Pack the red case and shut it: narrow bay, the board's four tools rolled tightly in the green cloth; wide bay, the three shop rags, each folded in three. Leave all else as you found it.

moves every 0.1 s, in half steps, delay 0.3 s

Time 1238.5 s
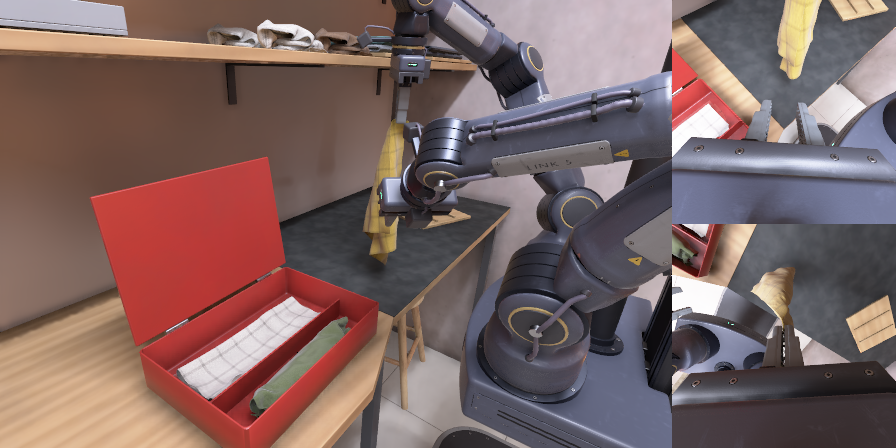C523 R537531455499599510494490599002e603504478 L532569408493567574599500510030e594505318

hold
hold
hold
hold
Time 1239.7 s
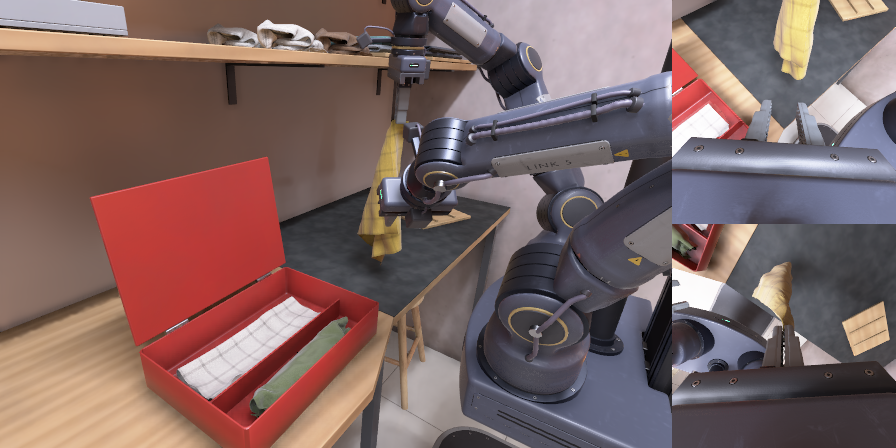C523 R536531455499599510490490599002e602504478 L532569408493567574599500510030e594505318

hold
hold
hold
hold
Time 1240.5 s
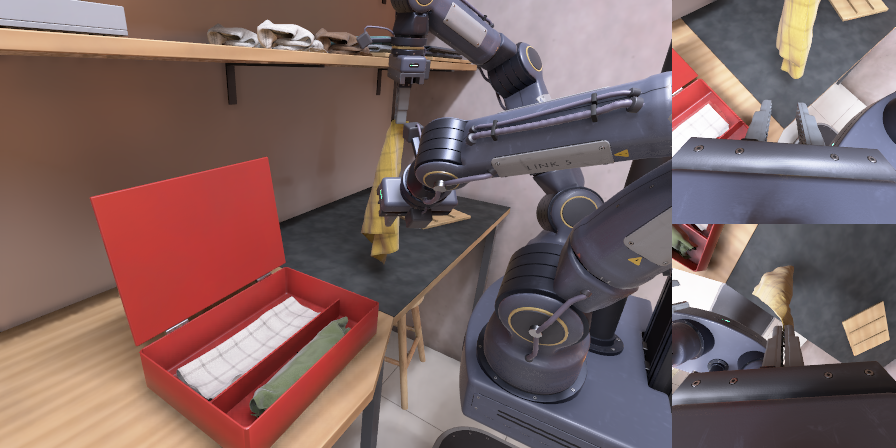C523 R536531455499599510490490599002e602504478 L532569408493567574599500510030e594505318

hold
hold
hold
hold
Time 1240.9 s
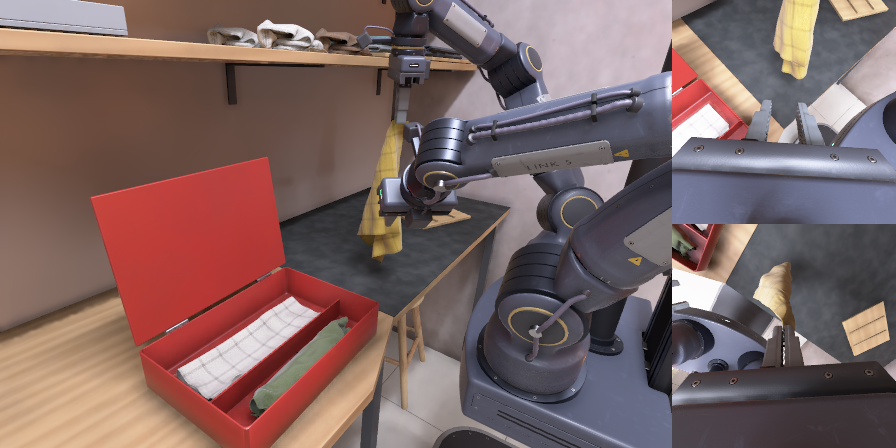C523 R536531455499599510490490599002e602504478 L532569408493567574599500510030e594505318

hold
R504498499497514502500e512490489 L499502503503504501500
R508498497492528503500 L499506506503506501500
R509498496491534501500 L497508507503508501500
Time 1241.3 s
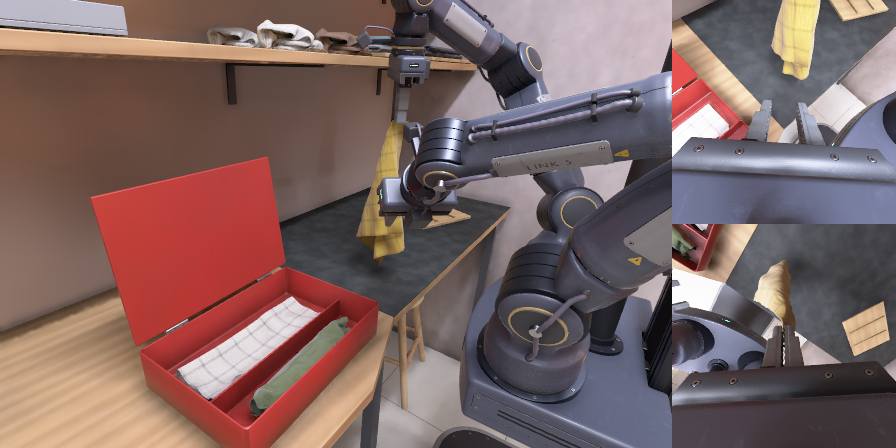C523 R536531455499599510490490599002e602504478 L532569408493567574599500510030e594505318

R509500499490536499500 L497508507503508501500
R509500499490536499500 L494510506504508499500
R509500496487538499500 L497508507504508499500
R509500496489536498500 L497508507504508499500
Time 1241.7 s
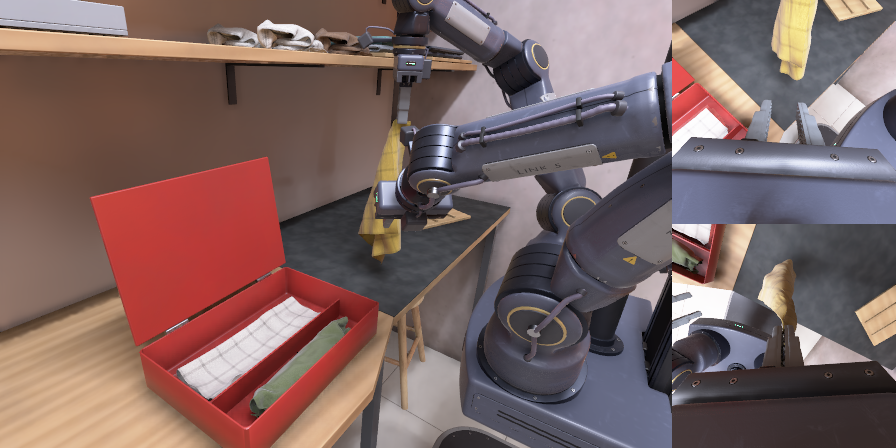C523 R537531455500600506506494600002e605503477 L531570409495566575600500506030e591504319

R508500497491536497500 L497508507503508501500
R508500497491536497500 L497510507503508501500
R508500497488536496500 L497508507504506499500
R509500496487534495500 L497508507504506499500
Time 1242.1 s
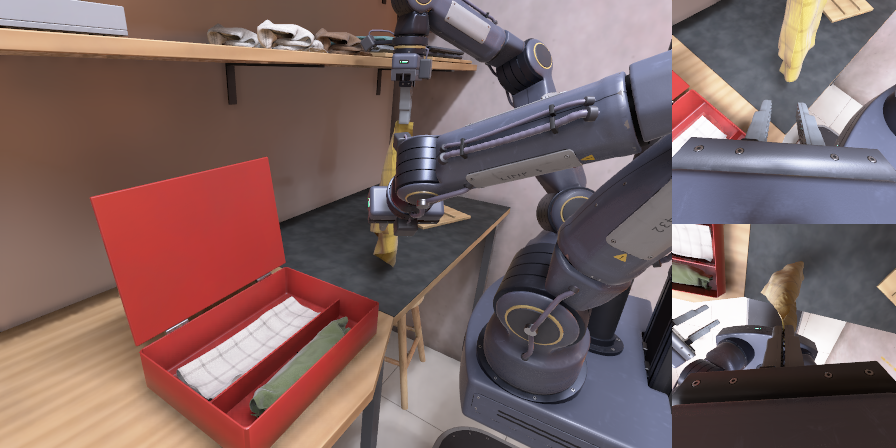C523 R539532454502600497535502594002e607502478 L530572411501563578600499500030e585502320

R509500499486534493500 L497508507504508499500
R508500497486534490500 L496508505504508499500
R508500497486534490500 L496508505503508501500
R509500496486532490500 L497508507503508501500
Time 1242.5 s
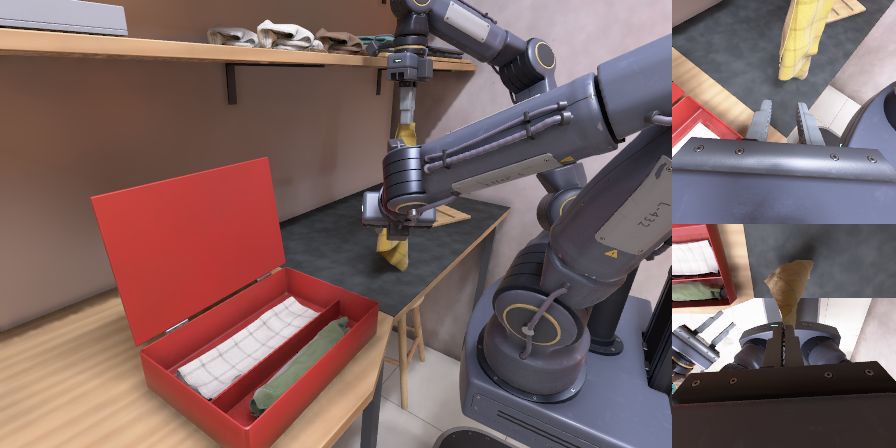C523 R540532453503599488558508581002e609502478 L529574412505561579600499495030e579501322

R509500496488532489500 L497508507504508499500
R508500497487532487500 L497508507504506499500
R508500497486534486500 L496508505504506499500
R508500497488532486500 L496508505504506499500
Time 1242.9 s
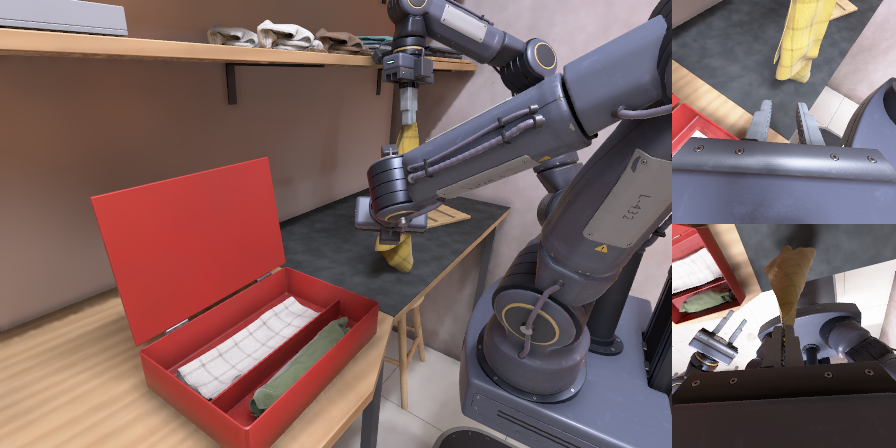C523 R541532453506597477576510564002e610502479 L528576414510559580599499488030e574499325

R508500497488528486500 L497508507504508499500
R506500498493520490500 L497508507506508501500
L497508507506508501500
R503498498 L496508505504506499500
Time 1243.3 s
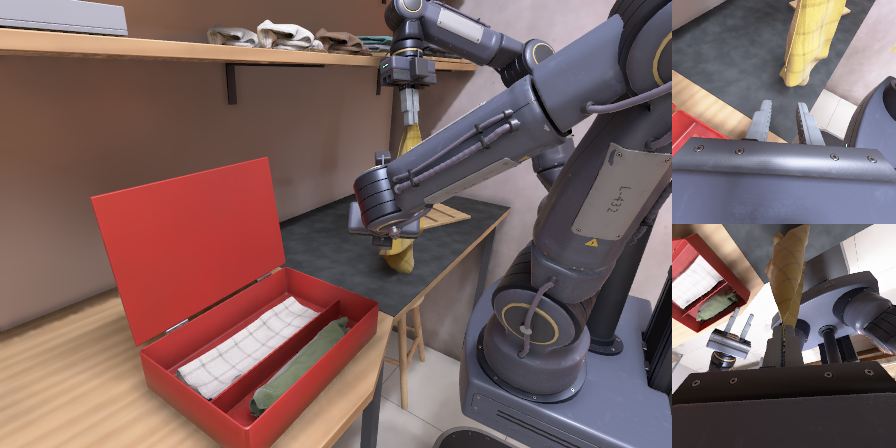C523 R542532452510594467590506544002e611502480 L527578415514556581599499484030e568498329

L496508505504506499500
L497508507504506499500
L497508507504508499500
L497508507504508499500
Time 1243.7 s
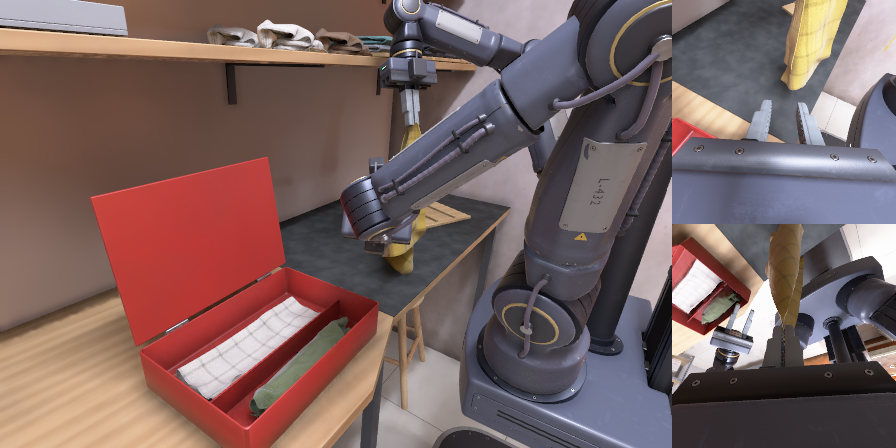C523 R543533452511593464592504538002e611502480 L525580416519553583598499478030e563496334

L496508505506506501500
L498504504503504501500
hold
hold
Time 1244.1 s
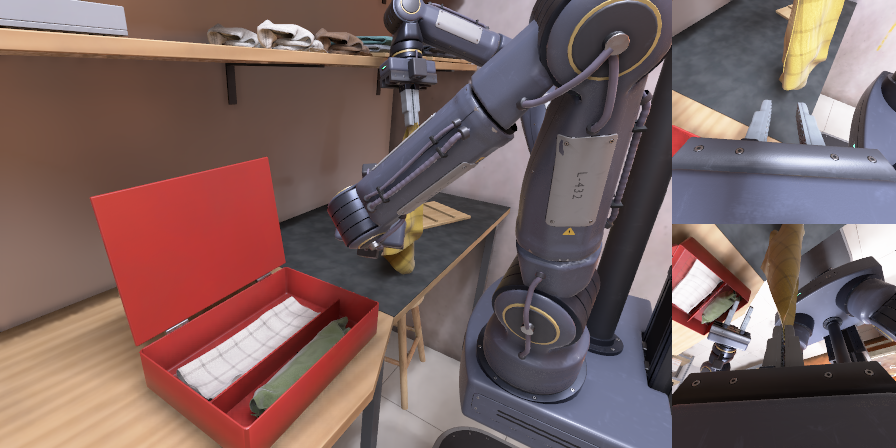C523 R543533452510593464592504538002e611502480 L524582418524550583596500473030e557496339

hold
hold
hold
hold
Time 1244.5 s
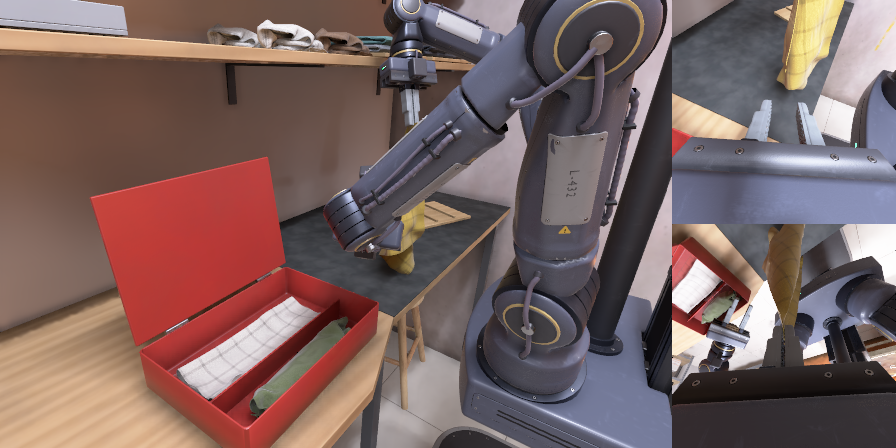C523 R543533452510593464592504538002e611502480 L524582418525550583596500472030e555496341

hold
hold
hold
hold
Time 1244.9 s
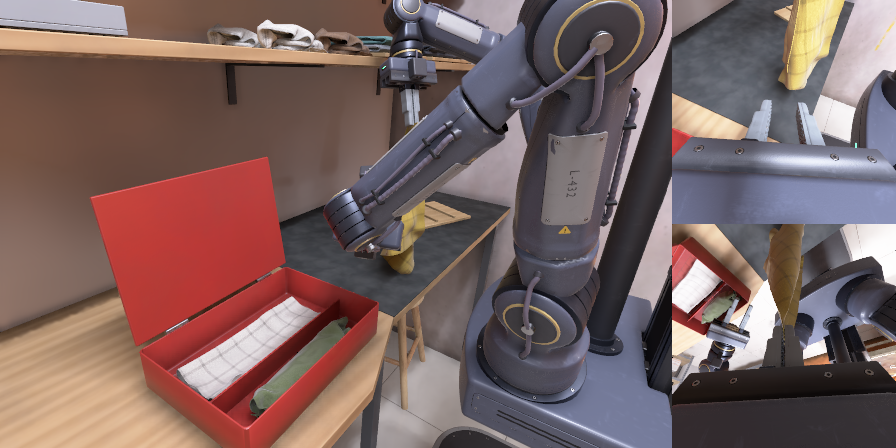C523 R543533452510593464592504538002e611502480 L524582418525550583596500472030e555496341

hold
hold
L507500517503498501497
L513502537506496498500
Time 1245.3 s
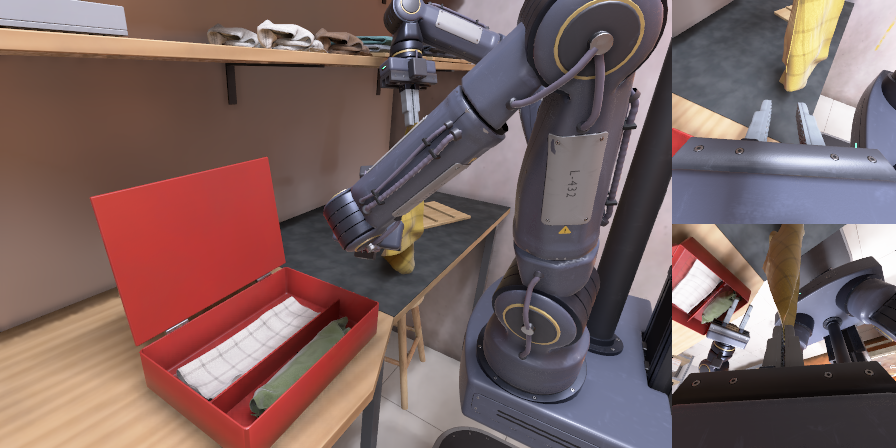C523 R543533452510593464592504538002e611502480 L524582418525550583596500472030e555496340

L517502547506494498500
L516502545506496498497
L513500544509496499500
L514502546509494499500
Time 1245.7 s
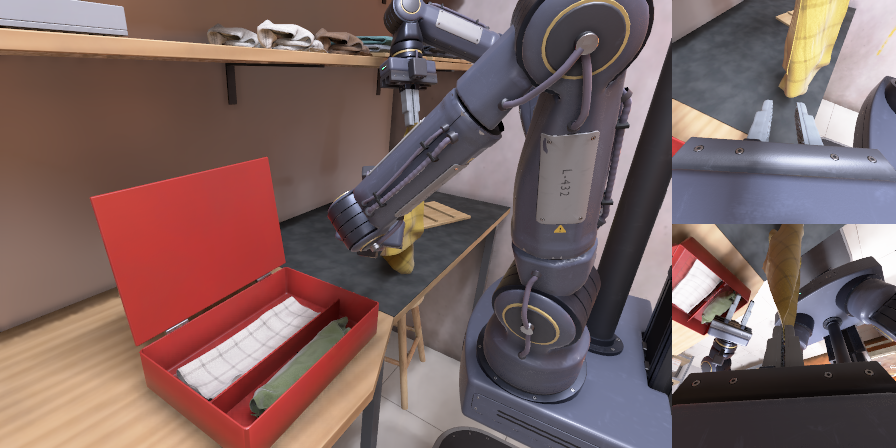C523 R543533452510593464592504538002e611502480 L525583423523548585596500473027e554496342

L516502545506494498500
L514502542506496498500
L508500526
L504498509503498501497
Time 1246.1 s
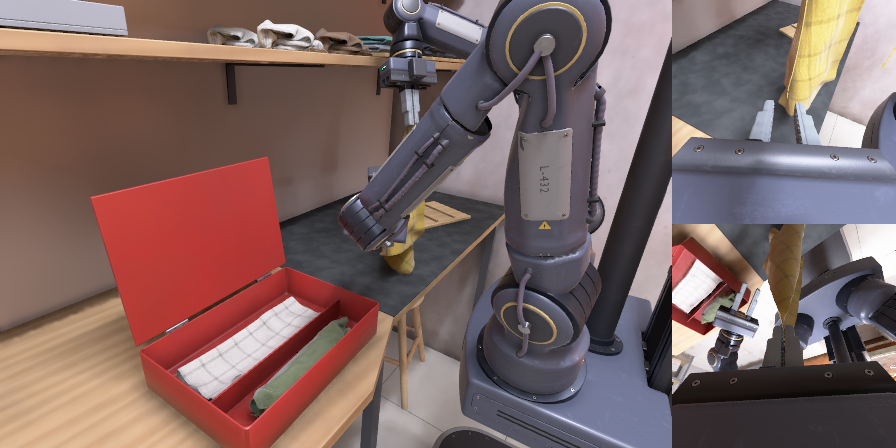C523 R543533452511593464592504538002e611502480 L528584433521543588597500477024e550496346

hold
L503498498500500500500
hold
hold
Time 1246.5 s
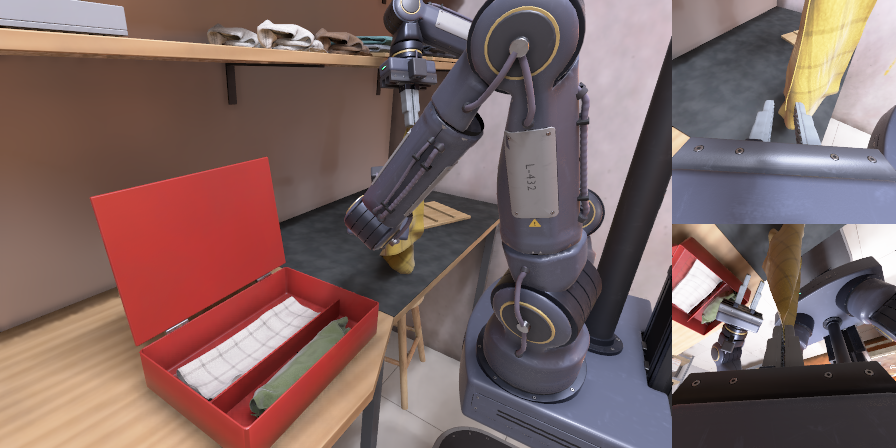C523 R543533452511593464592504538002e611502480 L529584438519540589598500479024e547497349

hold
hold
hold
hold
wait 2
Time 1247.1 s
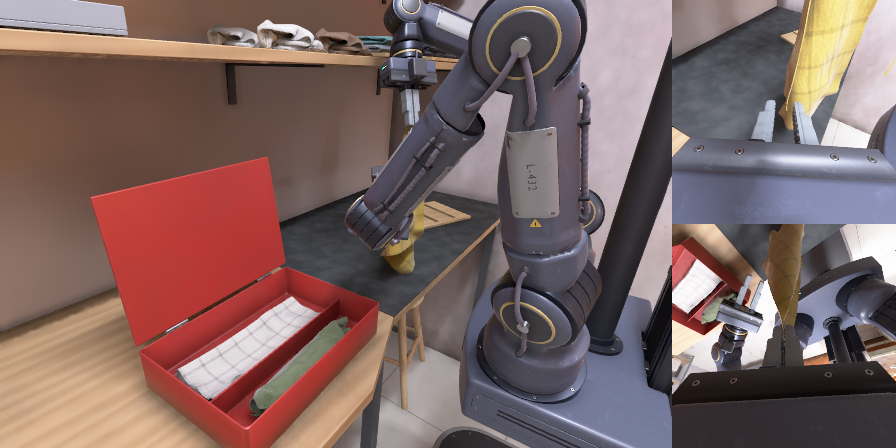C523 R543533452510593464592504538002e611502480 L529584438520541589598500479021e547497349

L504504509
L506508520
L507510524
L506510523
L505508521
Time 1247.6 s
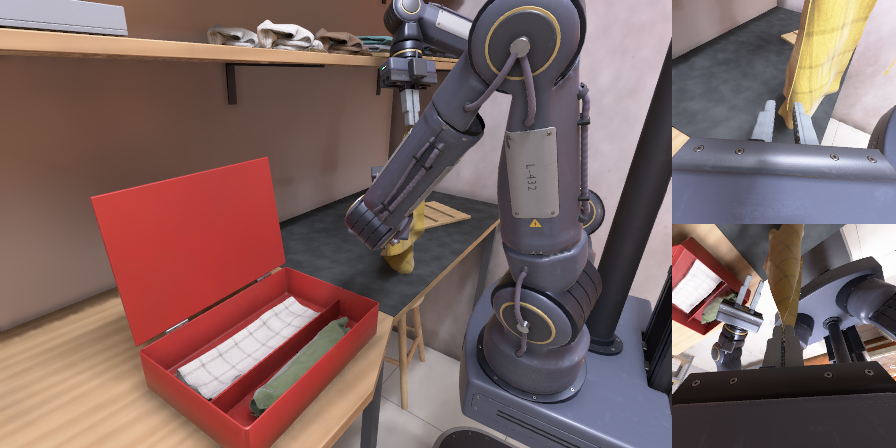C523 R543532452510593464592504538002e611502480 L529584438520541589598500479021e547497350

L502506518
L498504516
L495504511
L495504511
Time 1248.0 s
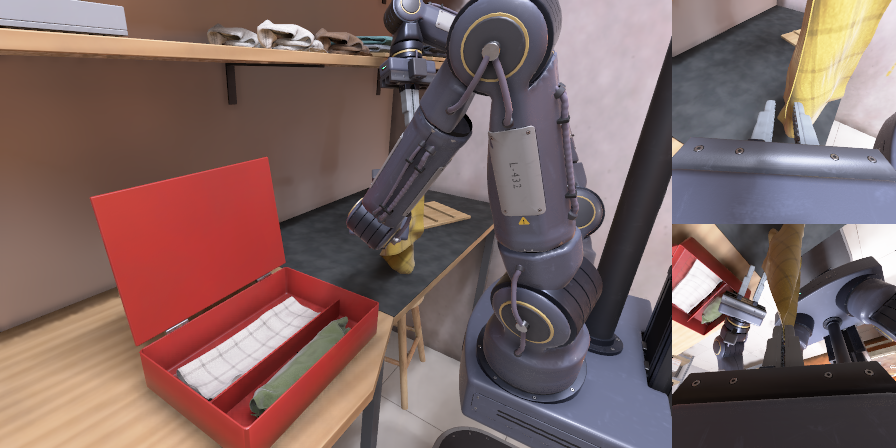C523 R543533452510593464592504538002e611502480 L530586443520541589598500478021e544498354

L495502511
L498502511
L499504510
L499502506
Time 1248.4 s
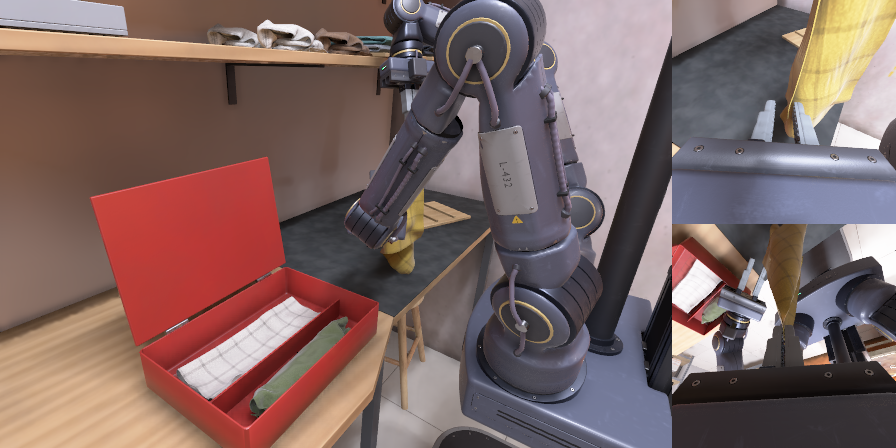C523 R543533452510593464592504538002e611502480 L529588446520541589598500478021e541498357

hold
hold
hold
hold
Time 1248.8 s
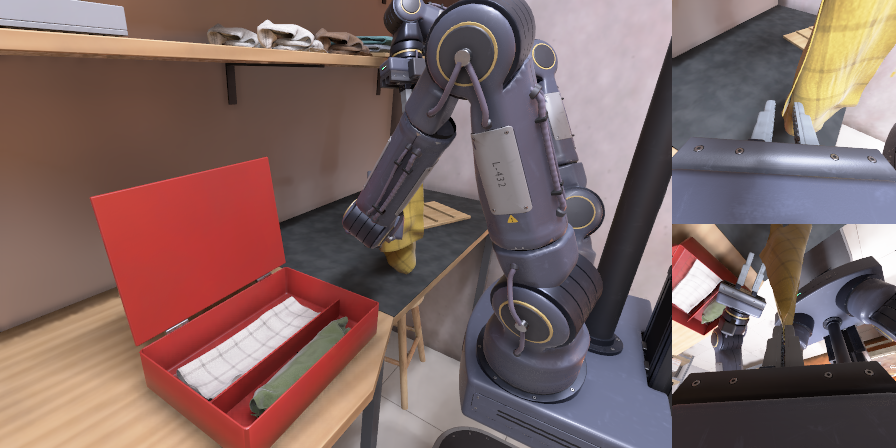C523 R543533452510593464592504538002e611502480 L529588448520541589598500478021e540499359

hold
hold
hold
hold
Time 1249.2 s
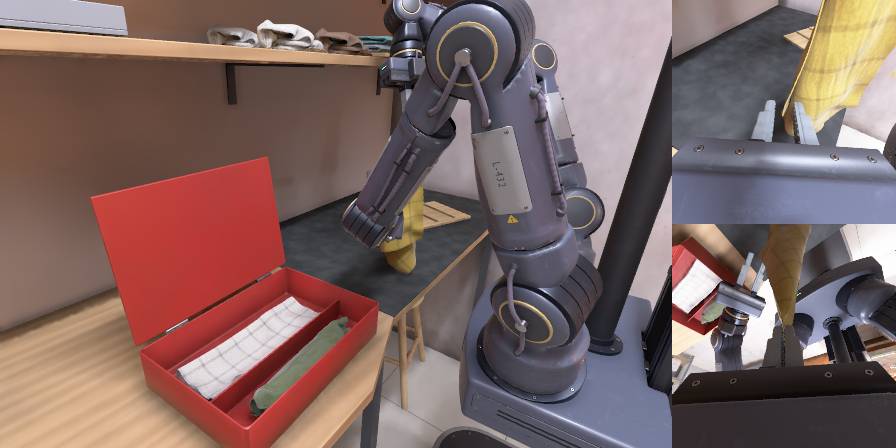C523 R543533452510593464592504538002e611502480 L528588448520541589598500479021e540499359

hold
hold
hold
hold
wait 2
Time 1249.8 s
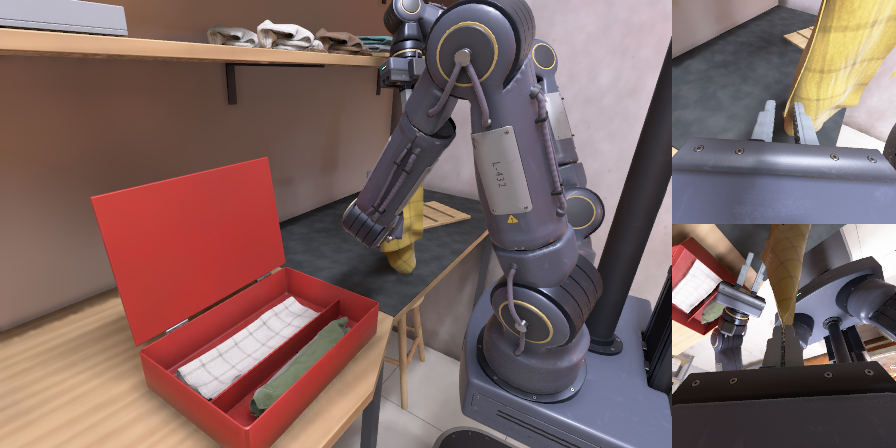C523 R543533452510593464592504538002e611502480 L528588448520541589598500479021e540499359

hold
hold
hold
hold
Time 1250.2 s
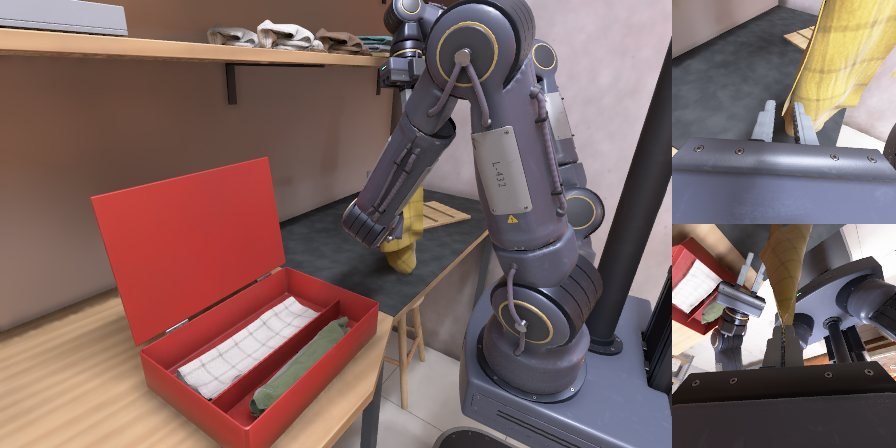C523 R543533452510593464592504538002e611502480 L528588448520541589598500479021e540499359

L502498503500510500500
L502498506500520500500
L502500506500526500500
L502498506502526499500
L503498505502526499500
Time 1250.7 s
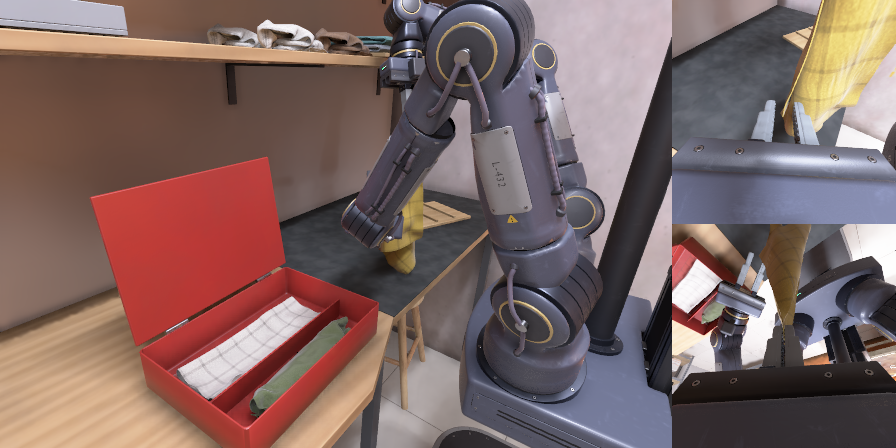C523 R543532452510593464592504538002e611502480 L529588449522541589597500476021e540499360

L503498505502526499500
L501498504502526499500
L501498504502526499500
L502498506504526499500
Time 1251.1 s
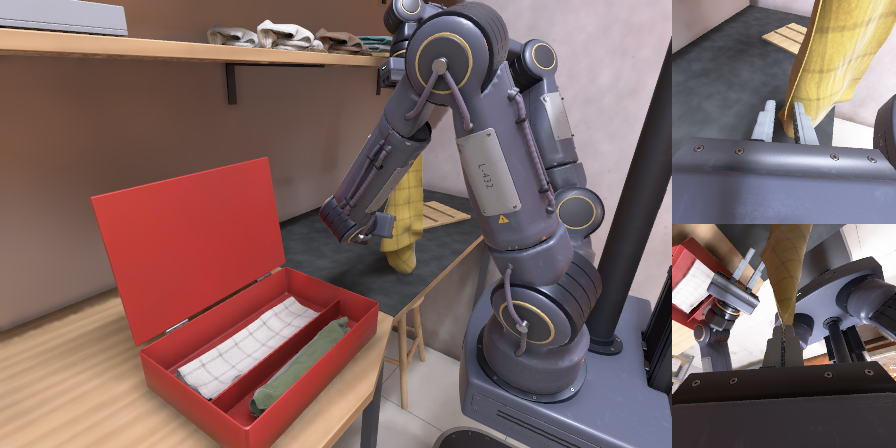C523 R543533452510593464592504538002e611502480 L529588450538540583591500458021e535502365

L503498505504524499500
L502498503502516499500
hold
hold
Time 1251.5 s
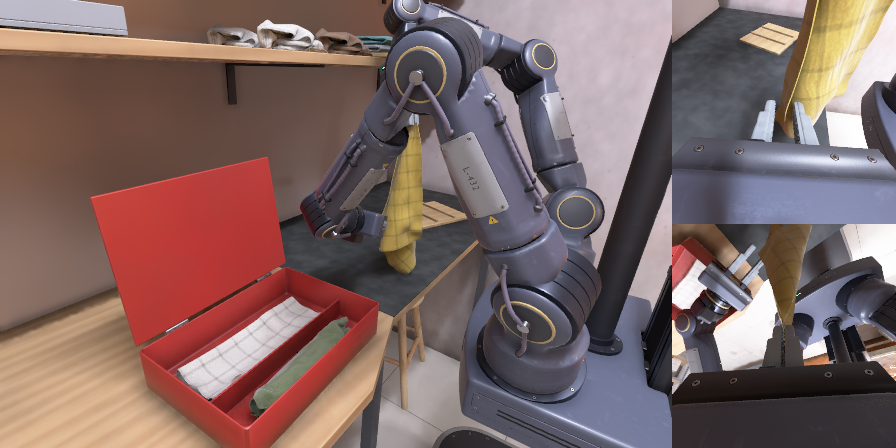C523 R543533452510593464592504538002e611502480 L529588451554538575582500442021e530505370

hold
hold
hold
hold
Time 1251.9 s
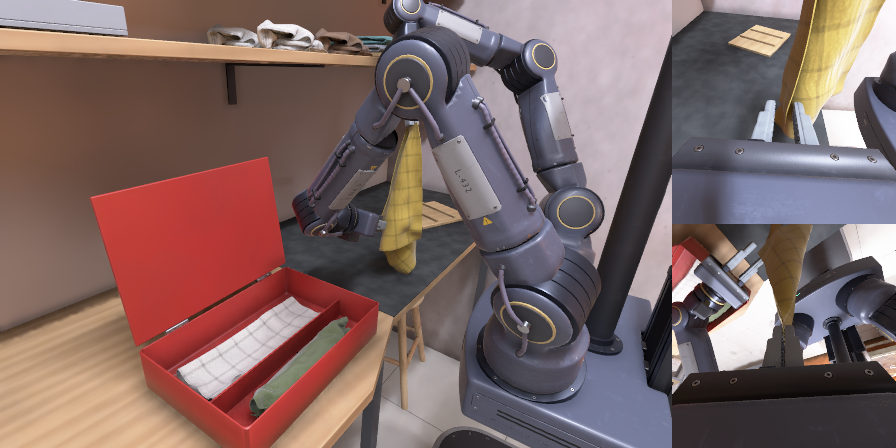C523 R543533452510593464592504538002e611502480 L529588452559538571577500436021e529506372

L503498498501500502495
L505498497501500502490
L507500496
L506500498500500500487
L506500498
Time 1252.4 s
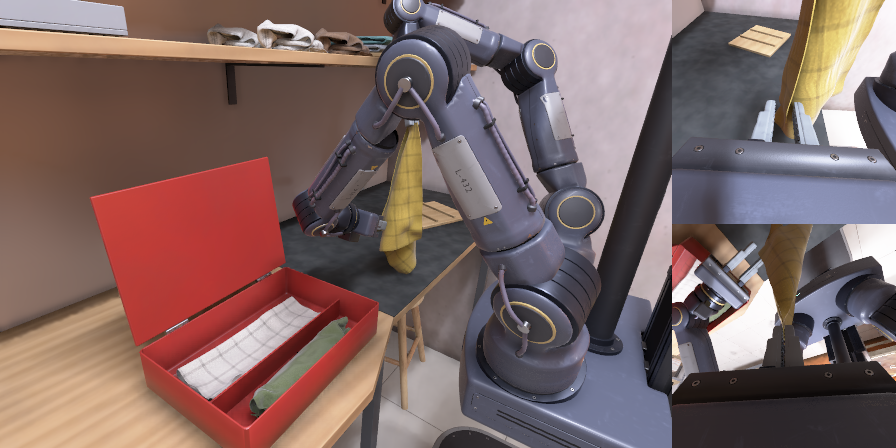C523 R543533452510593464592504538002e611502480 L529588452559538572577500437021e529506372

L506498498500500500494
L505498497
L505500497
hold
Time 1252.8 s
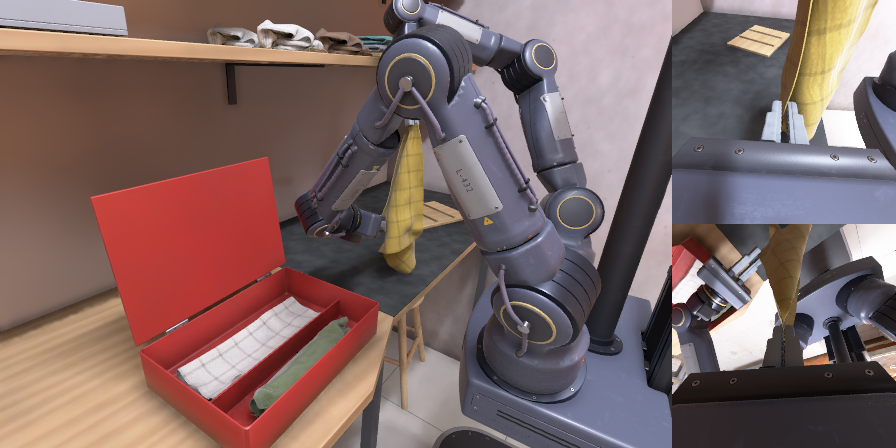C523 R543533452510593464592504538002e611502480 L530588451559538572577500436002e529506371

hold
hold
hold
hold
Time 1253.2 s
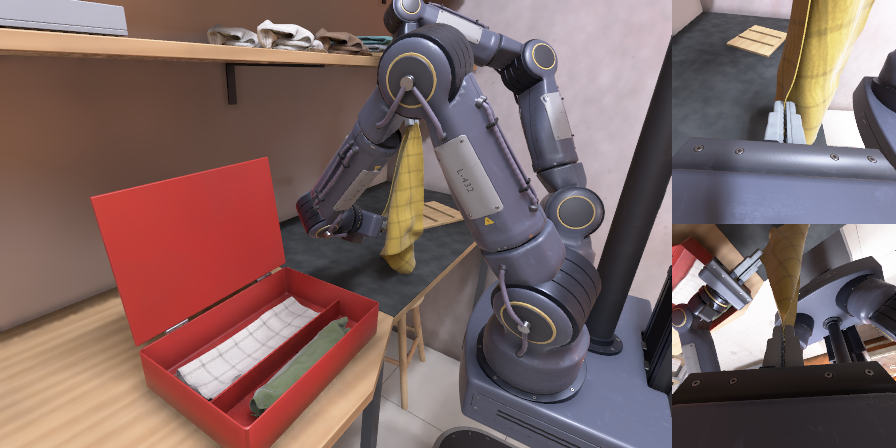C523 R543533452510593464592504538002e611502480 L530588451559538572577500437002e529506371

hold
hold
hold
hold
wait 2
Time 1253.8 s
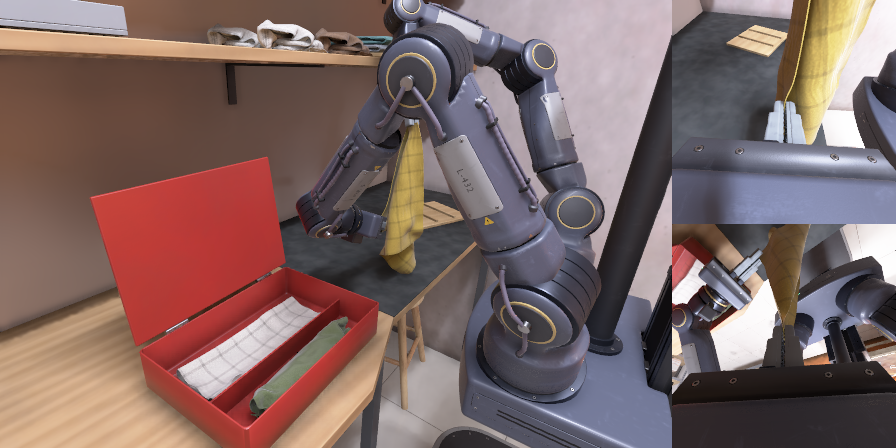C523 R543533452510593464592504538002e611502480 L530588451559538572577500437002e529506371

hold
hold
R506500506503488505500 L500492493495498503500
R512502514508476509500 L495486486490496509500
R517504518511470509500 L494484484487496513500
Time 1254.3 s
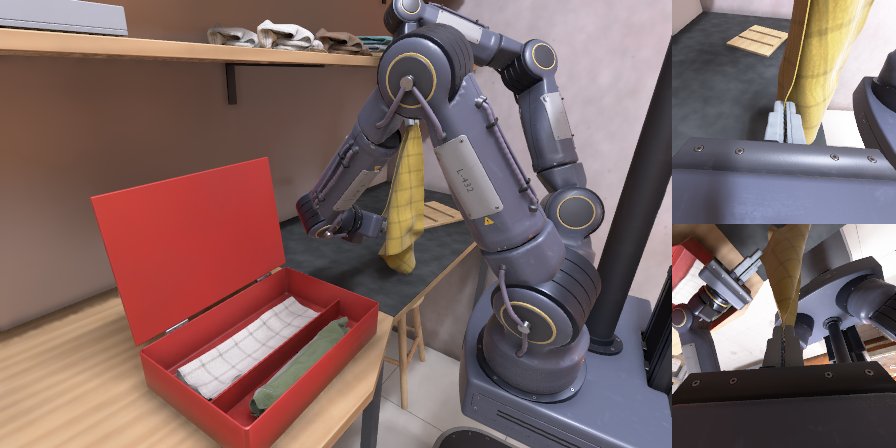C523 R543533452510593464592504538002e611502480 L530588451559538572577500437002e529506371

R515504519512470507500 L494486484487496513500
R512506518512470507500 L493486486487496513500
R512506518512470507500 L492484484487496513500
R514504517512468507500 L493484483487496513500
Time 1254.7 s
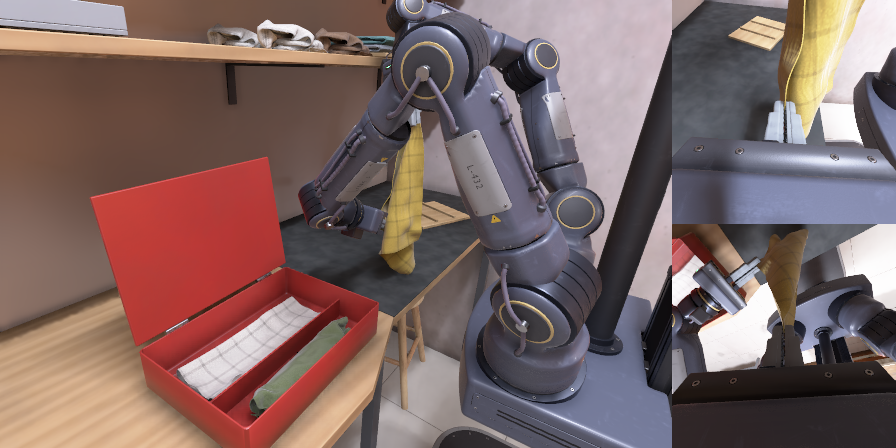C523 R544533455511595470586507551002e612502480 L529586449555545571579501438002e534503368

R514502517511468505500 L493484483486496512500
R514504517511468505500 L493484483486496512500
R515504519509470503500 L492484484487496513500
R514504517509468503500 L493484486489496512500
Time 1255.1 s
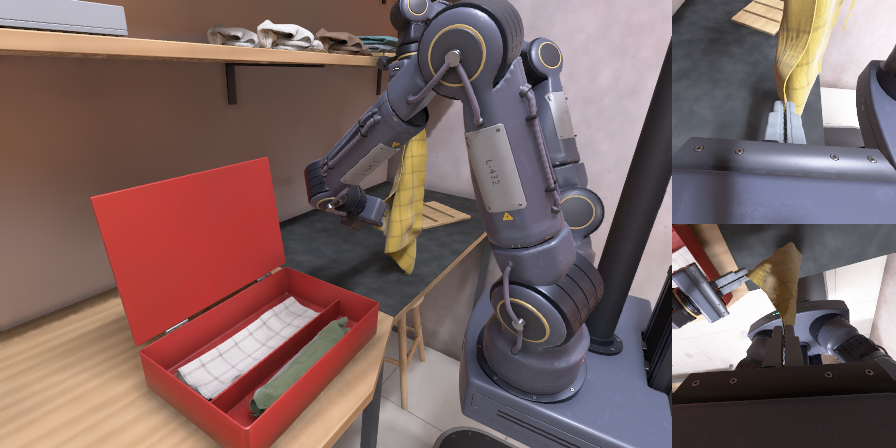C523 R547534459512597480572505569002e614501480 L527583446548556567580503440002e540499363

R514504517509468503500 L495484486487494513500
R514504517509466503500 L498480487487494516500
R515504519509466503500 L502478489487494516500
R514506517509466503500 L502476492485494517500
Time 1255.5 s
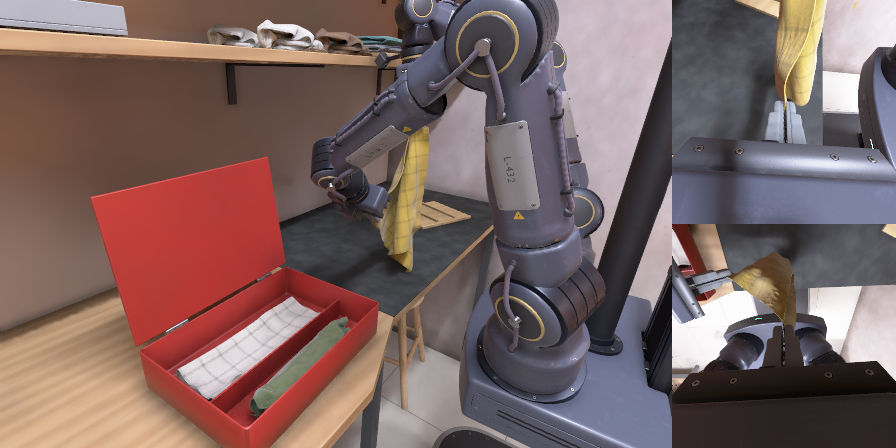C523 R549535463512599489555502584002e616501480 L526580442541566563582504442002e545497358

R512508518509466503500 L503474493485494517500
R512508518509466503500 L504474492485494517500
R515506519508466502500 L504474492485494517500
R514506517507466500500 L504474492485496517500
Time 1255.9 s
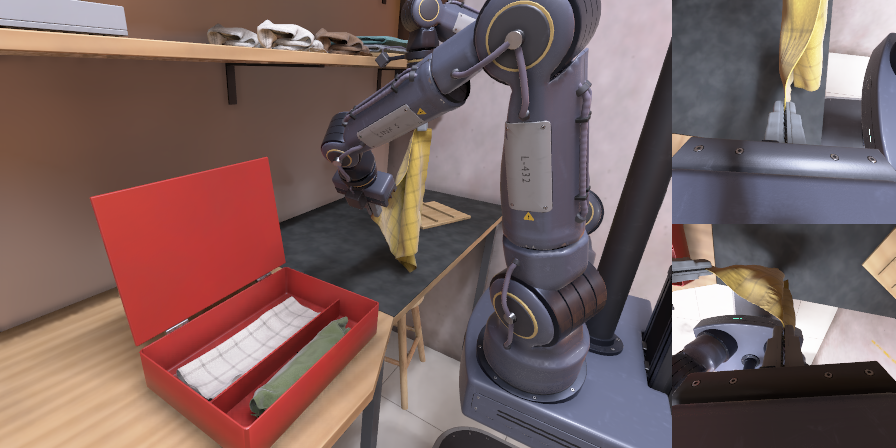C523 R552537467511599499533497595002e619500480 L525576440530576557583508445002e551495352

R514506517510466501500 L504472492485496517500
R512506518510466501500e518500505 L504474492485494517500
R515506519509466499500 L504472492486492519500
R515508519509466499500 L504472492486494519500
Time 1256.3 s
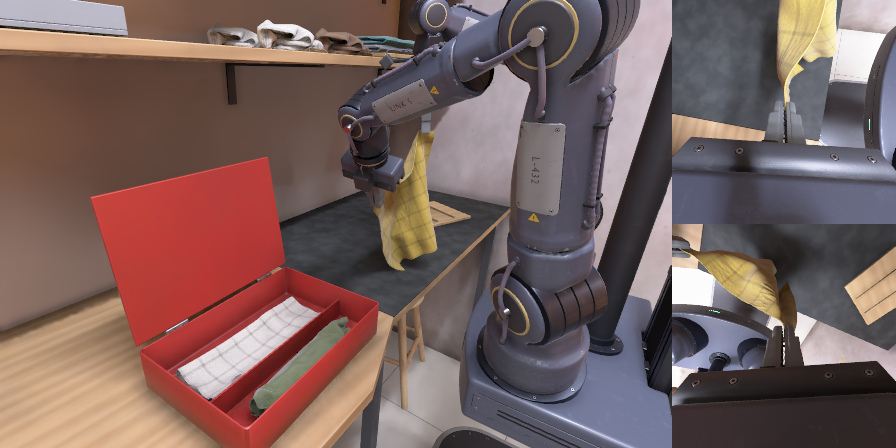C523 R554538471509599508509492599002e623500480 L526571439518585549584513448002e555495348

R514506517509466499500 L506474494486496519500
R512506518508466502500 L505474497485496517500
R512508518507466503500 L507474500485498520500
R514508517505464504500 L509474503485498520500
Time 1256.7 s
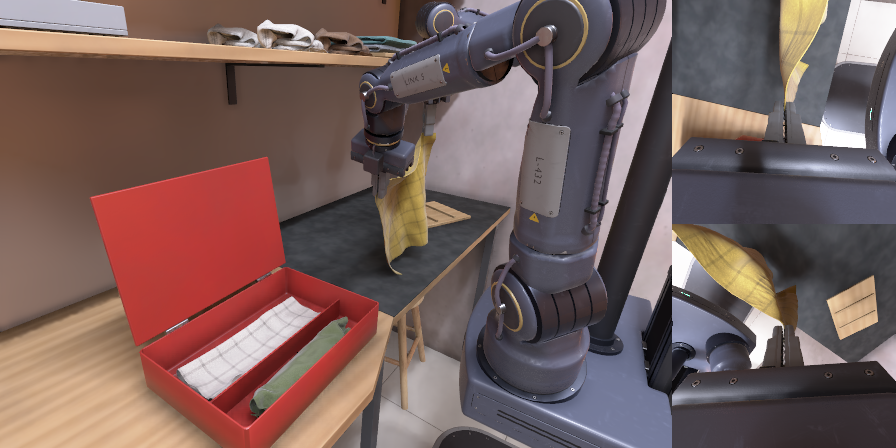C523 R557540475507598516484485598002e628499480 L526565437504591541584518450002e558495345

R513508515505466504500 L513474505485500520500
R514508517506466506500 L511474505485500520500
R514508517508466504500 L511472505485500520500
R514508517508464504500 L512472504483498518500
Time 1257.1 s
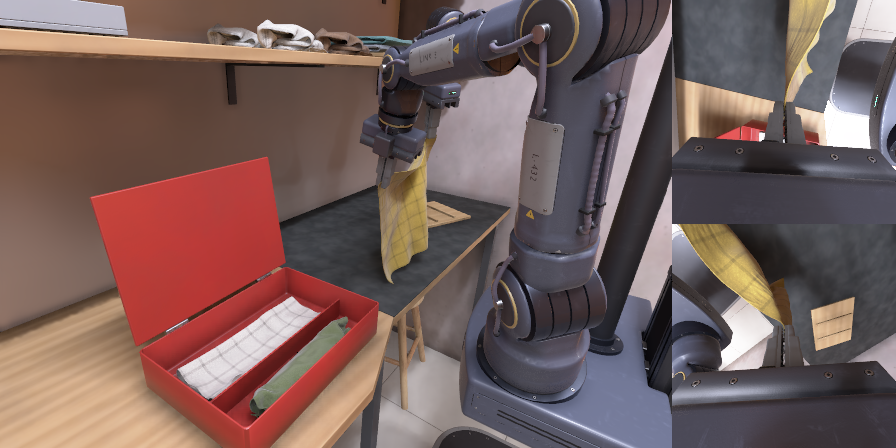C523 R559542479500598522460480590002e635498478 L527560437491595530583524449002e558494346

R513508515509466503500 L511474502483498518500e514494532
R514508517509466503500 L509474503483500518500
R513506515509466503500 L512472504483500518500
R513506515509466503500 L512472504483500518500
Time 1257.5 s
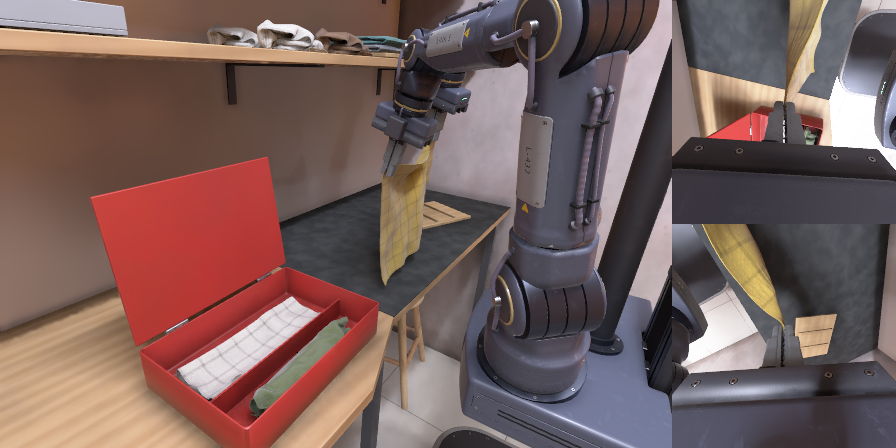C523 R562544483491596526440474576002e644497472 L530554438478596519579529446002e559493351

R512506514511468502500 L509474503485500517500
R508504509508480502500 L506484501491500511500
R504500502 L504494499496500505500
L501498497
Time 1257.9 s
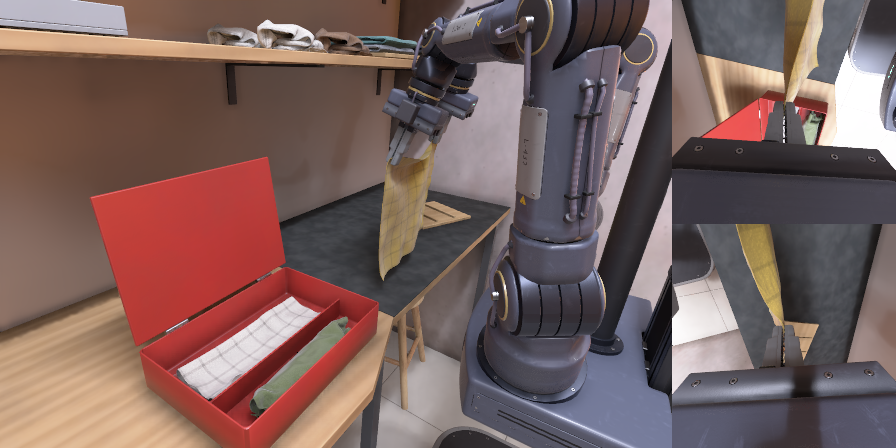C523 R564546486483594529424469557002e652496464 L532549439465594507575532443002e562492357

hold
hold
hold
hold
